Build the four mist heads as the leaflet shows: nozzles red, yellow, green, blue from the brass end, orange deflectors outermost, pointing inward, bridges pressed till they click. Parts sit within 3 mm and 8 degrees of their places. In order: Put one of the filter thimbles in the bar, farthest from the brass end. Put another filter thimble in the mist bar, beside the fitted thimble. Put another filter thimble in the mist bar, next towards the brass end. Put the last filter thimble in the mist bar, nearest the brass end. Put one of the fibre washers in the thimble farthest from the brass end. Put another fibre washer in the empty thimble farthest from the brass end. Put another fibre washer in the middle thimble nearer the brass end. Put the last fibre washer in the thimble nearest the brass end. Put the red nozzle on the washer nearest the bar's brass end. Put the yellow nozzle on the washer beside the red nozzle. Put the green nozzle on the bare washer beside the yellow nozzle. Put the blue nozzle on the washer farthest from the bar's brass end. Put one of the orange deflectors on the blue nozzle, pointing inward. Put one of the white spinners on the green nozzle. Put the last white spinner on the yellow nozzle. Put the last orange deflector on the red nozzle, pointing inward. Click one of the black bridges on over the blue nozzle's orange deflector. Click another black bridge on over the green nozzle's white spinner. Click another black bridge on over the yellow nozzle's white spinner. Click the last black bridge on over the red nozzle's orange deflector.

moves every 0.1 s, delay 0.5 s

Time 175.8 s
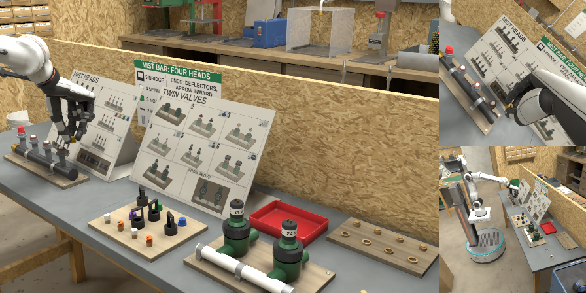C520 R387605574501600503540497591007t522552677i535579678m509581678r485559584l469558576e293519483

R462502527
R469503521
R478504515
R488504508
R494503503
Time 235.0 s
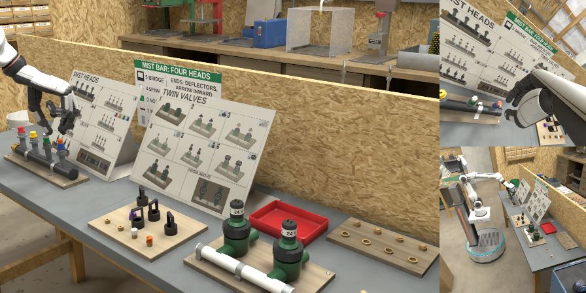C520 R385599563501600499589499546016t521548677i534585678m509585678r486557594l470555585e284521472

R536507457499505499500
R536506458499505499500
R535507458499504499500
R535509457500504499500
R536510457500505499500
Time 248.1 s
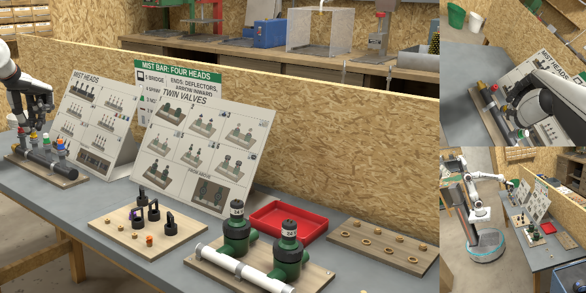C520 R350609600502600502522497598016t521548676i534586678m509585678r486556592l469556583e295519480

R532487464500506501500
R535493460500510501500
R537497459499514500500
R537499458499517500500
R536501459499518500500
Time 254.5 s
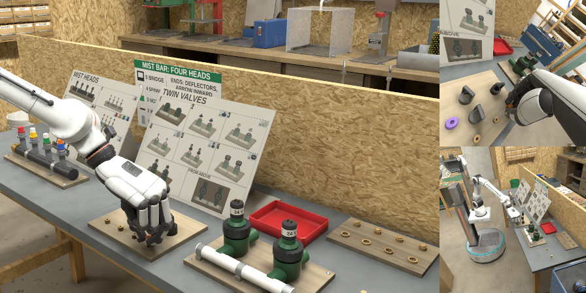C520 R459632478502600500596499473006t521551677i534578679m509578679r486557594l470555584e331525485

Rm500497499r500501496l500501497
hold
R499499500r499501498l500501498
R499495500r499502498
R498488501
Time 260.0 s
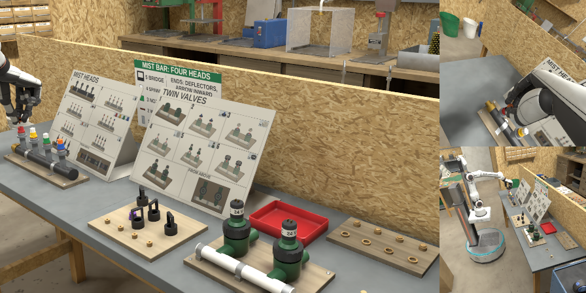C520 R335605613494600504530498595004t522553676i534579678m509578678r486560584l469558576e298519484

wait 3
Rt500505499i499496499
hold
hold
R500502499501498500500
R500505499503497500500
R500506498
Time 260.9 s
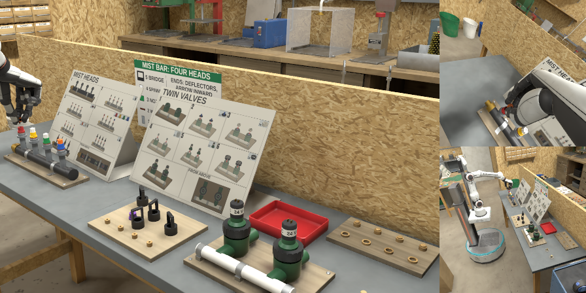C520 R336605613494600504530498595004t522553676i534579678m509578678r486560584l469558576e297519483

R501505498501499500500
R501505499
R500505499
R500503499
R500501499
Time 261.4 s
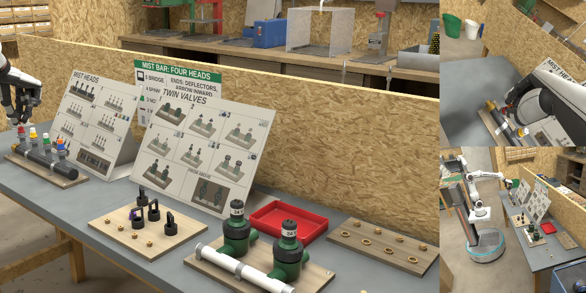C520 R336606613494600506527496596005t522552677i534578678m509578678r486560584l469558576e297519483

hold
hold
Rt500503499i499498499m500499500
Rt500501500i500501500m500500501
Rt500499500m500501500
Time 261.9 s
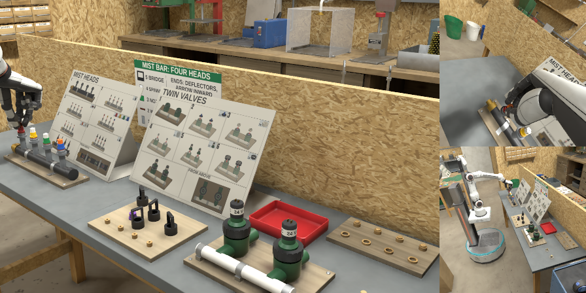C520 R336608613494600507527495596005t522552677i534578678m509578678r486560584l469558576e297519484

Rt500498500i500502500m500502500
Rt500498500i500502500m500503500
Rt500497500i500503500m500504500
Rt500496500i500505500m500508501r500499503l500499502
Rt500498500m500508501r500497505l501498505
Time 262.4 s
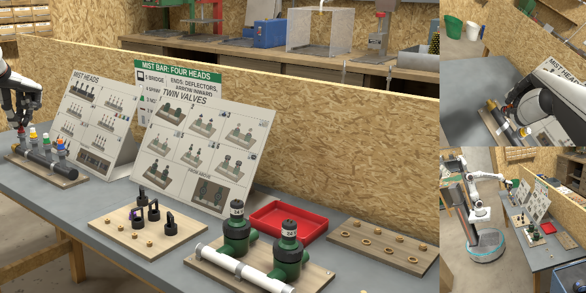C520 R336608613494600507527495596006t521551677i534579678m509578678r486560584l469558576e297519483

Rm500504501r500497505l501498506
Rm499500500r500498505l501499505
Rm500499500r500500503
Rr500500503l500500502
Rr500501502
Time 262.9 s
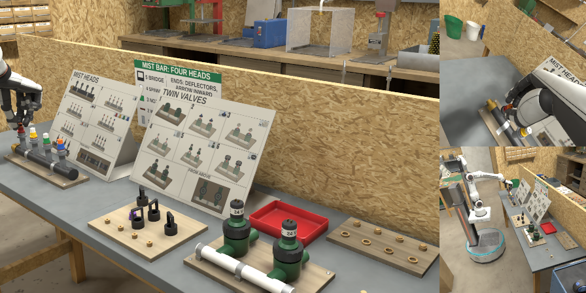C520 R336609613493600507527495596017t521547677i534585678m509585678r486558586l469556578e297519484

Rr500501502
Rl501500501
R500495499t500495500i499505500m500505500r500500501
R500487499t500492500i499509500m500508500
R507480493m500508500
R519478481500501500500
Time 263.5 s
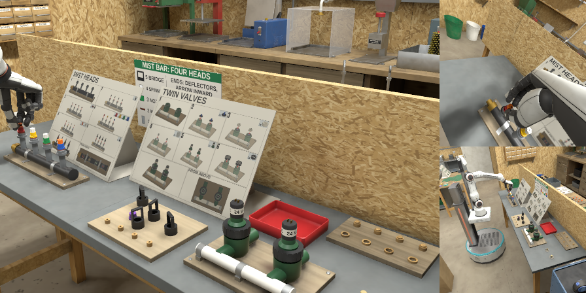C520 R336609613493600507527495596018t521547677i534585678m509586678r486557593l469555584e297519484

R529482471500504500500
R535489465500507500500
R537495463499511500500
R538498461498514500500
R538500461497516500500
R538501462497517499500
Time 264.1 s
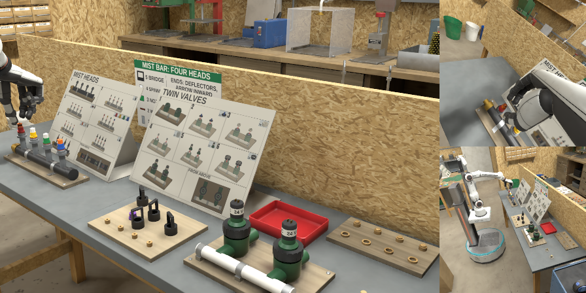C520 R341601608494600507528495596034t521540677i533594678m509594678r486557594l470555585e294519478

R539501462497517499500
R538502462497516499500
R538503462497517499500
R538503461498517499500
R537503462498517499500
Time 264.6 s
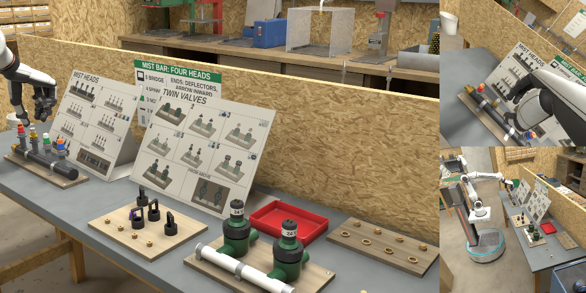C520 R361599587494600508550496586034t521539677i533594678m509594678r486557594l470555585e286521472

R538505462497517499500
R539506462497517499500
R539506462497517499500
R537505463497517499500
R537506463497517499500
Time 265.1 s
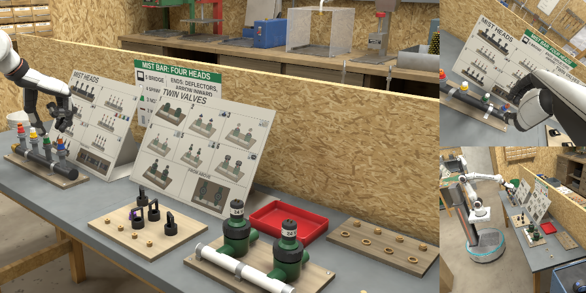C520 R381600567496600508574498567034t521539677i533594678m509594678r486557594l470555585e281522474

R538506463497517499500
R538508462497517499500
R538508462498517499500
R538508462498517499500
R538509462497517499500
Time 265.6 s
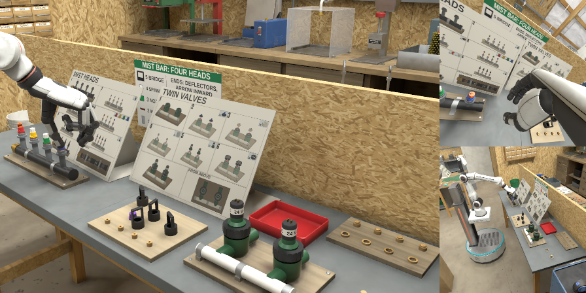C520 R401603546498600506592500540034t521539677i533594678m509594678r486557594l470555585e284520480

R538510463497517499500
R538511464497516499500
R537512464498514499500
R535513465498512498500
R533514467498508498500
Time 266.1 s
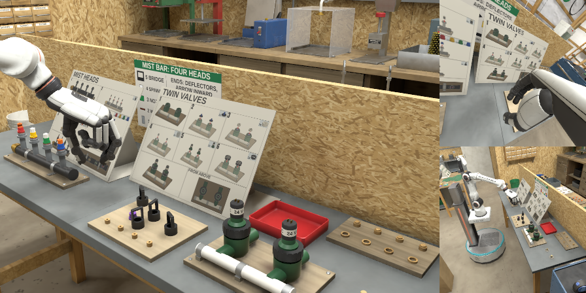C520 R421607526498600504600502509034t521539677i533594678m509594678r486557594l470555585e295519485

R528515472498505498500
R519515480
R511512488
R505508495
R501504499
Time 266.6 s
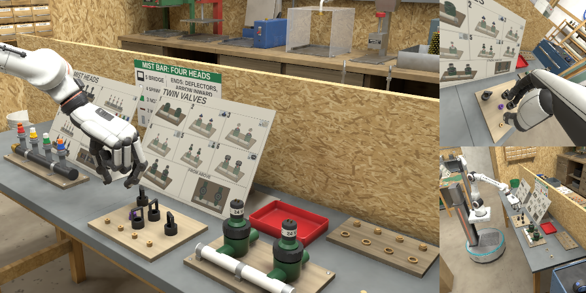C520 R441613506498600502599502483034t521539677i533594678m509594678r486557594l470555585e312520488

R500502499
R499501500500500500500
R499500500
hold
hold
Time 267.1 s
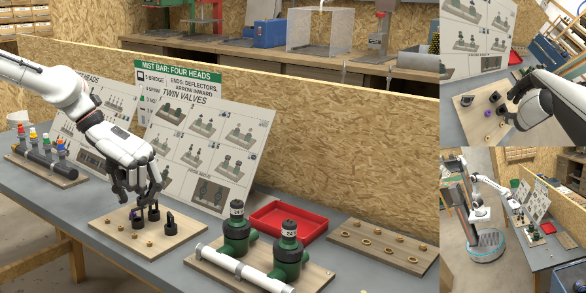C520 R449620498499600501598501481034t521539677i533594678m509594678r486557594l470555585e318521488

hold
hold
R499499501
hold
hold
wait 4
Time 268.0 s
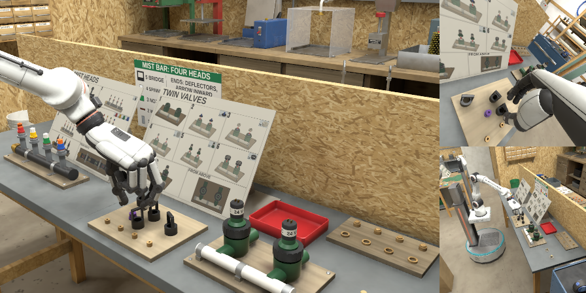C520 R449620498499600501598501481034t521539677i533594678m509594678r486557594l470555585e318521488

R499512502
R500524504
R500529504
R500523502
R499517500
R499509499
hold
R499501500
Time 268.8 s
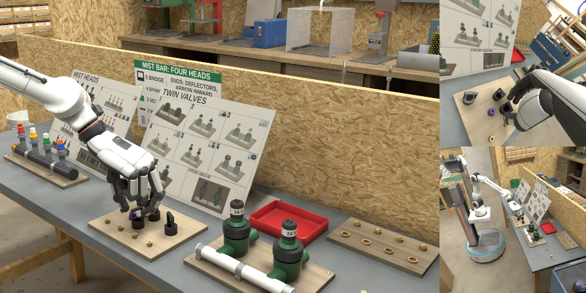C520 R449628499499600500598501481034t521539677i533594678m509594678r486557594l470555585e322522489

hold
Rt500505500i500497500m500497500
Rt500507500i500494500m500495500
Rt500507500m500495500
Rt500506500i500494500m500494500
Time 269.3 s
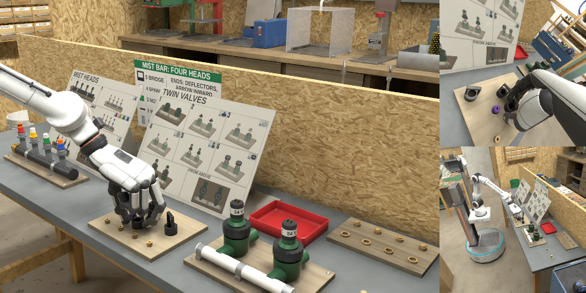C520 R449634499499600501598501481034t521539677i533594678m509594678r486557594l470555585e324523489

Rt500502499i500498499m500499499
Rt501513496i499494498m499494497r500500498l500500498
Rt502525491i498489496m499490495r500500496l501500496
Rt503532488i498485495m499486494r500500496
Rm500486494r500500496l501501496
Ri498484495m500485494r500500496l501501496
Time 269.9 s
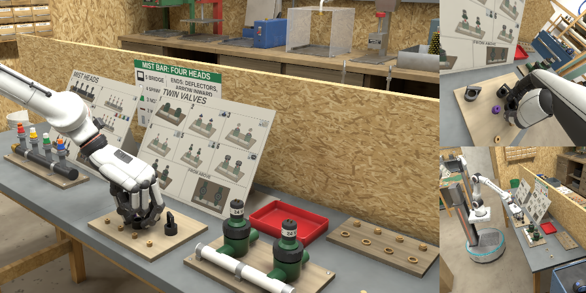C520 R449634499500600501598501481024t521544678i534589679m509590679r486557594l470555585e324523489

Rt502528490r500500496
Rr500501496l500501497
Rr499501496l500501497
R500498500
R500494500i497485495r499501496l500501497
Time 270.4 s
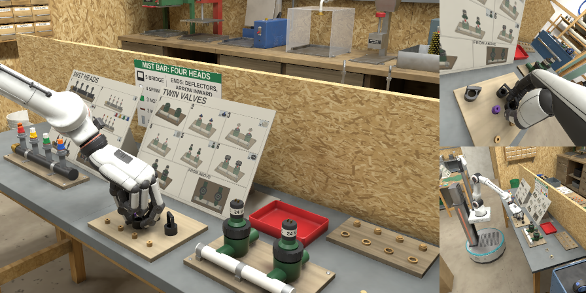C520 R449634499499600501598501481020t522548676i534589678m509590678r486557589l470556580e324523489

R499489500
R499477500
R498466501r500502498l500501498
R492459507
R484460516
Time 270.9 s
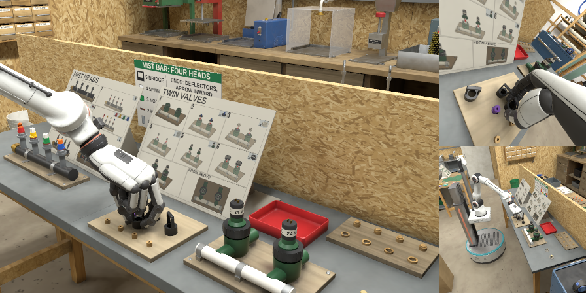C520 R449633499499600501598501481020t522547676i534588678m509589678r486558583l470557575e324523489

R475466526500499500500r499502499
R468475533500497500500
R465482537500497500500
R464486538500497501500
R464488538500497501500
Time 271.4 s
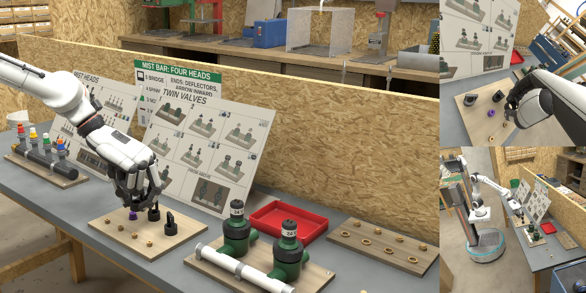C520 R447618502500600501598500481021t522547676i534588678m509589678r486560579l469559572e315520489

R464489538501496501500
R463491538501496501500
R463492539501497501500
R463493539501497502500
R464494539501496502500
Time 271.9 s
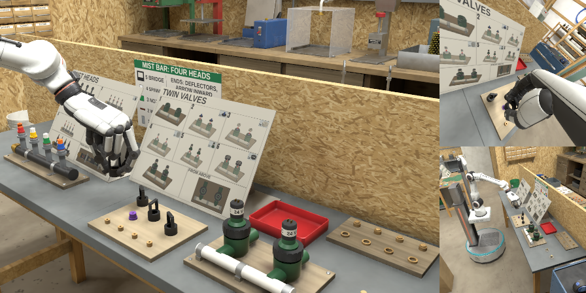C520 R430606520502600500599498485021t522547676i534588678m509589678r485561579l469559572e299519486

R463495539501496501500
R463496539500497501500
R463496539500497501500
R464497539501496501500
R465499537
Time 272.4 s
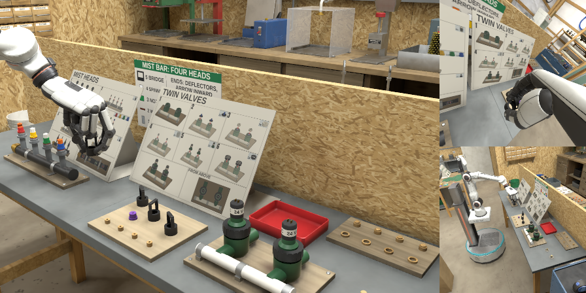C520 R410601542502600501600498491021t522547676i534588678m509589678r485561579l469559572e291519481

R467501534501498502500
R475503527
R482504519
R490505511
R495504505
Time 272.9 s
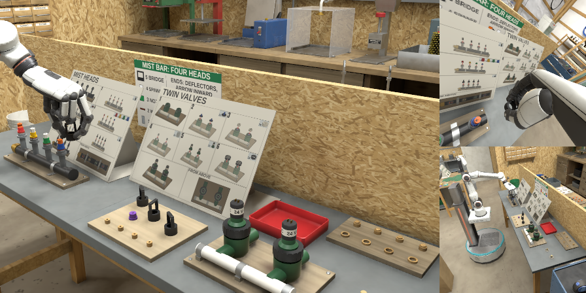C520 R391599563503600501600497496021t522547676i534588678m509589678r485561579l469559572e293519479

hold
hold
hold
hold
hold
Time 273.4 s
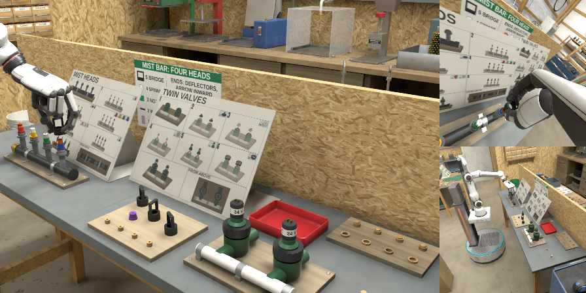C520 R381601574503600501600497497021t522547676i534588678m509589678r485561579l469559572e295519481

R501500499
hold
R500500499
hold
hold
hold
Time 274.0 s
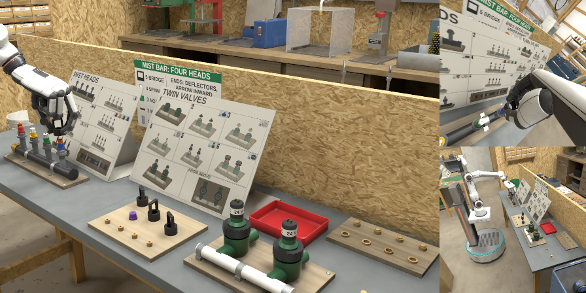C520 R380601575502600501600498498021t522547676i534588678m509589678r485561579l469559572e296519481

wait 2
R500506499
R500512499
R500514499
R500514499
R500513499500499501500
R500511500
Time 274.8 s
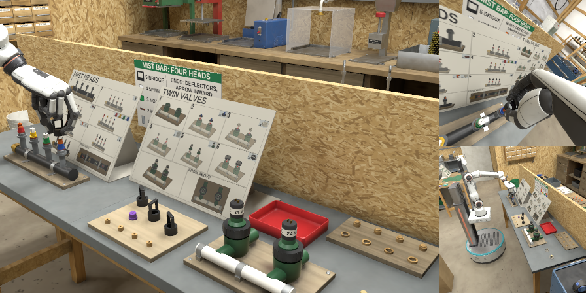C520 R380602574502600501600498498021t522547676i534588678m509589678r485561579l469559572e296519481

R500508499
R501506499
R501504499
R500504499
R499504499
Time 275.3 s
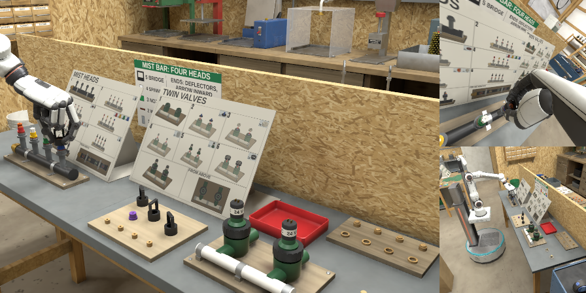C520 R380610575501600501600499499021t522547676i534588678m509589678r485561579l469559572e296519483

R499504499
hold
R500501499
hold
hold
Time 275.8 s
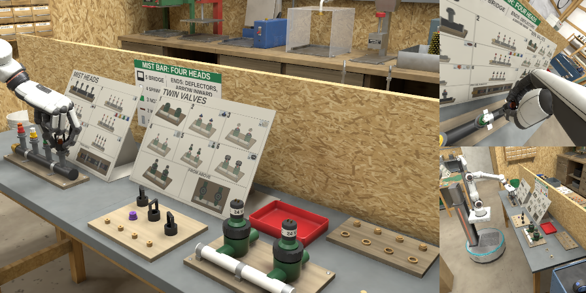C520 R380613574501600501600499499021t522547676i534588678m509589678r485561579l469559572e297519483

R500503499
R500506500
R500508500
R500508499
R500510499
R500512499
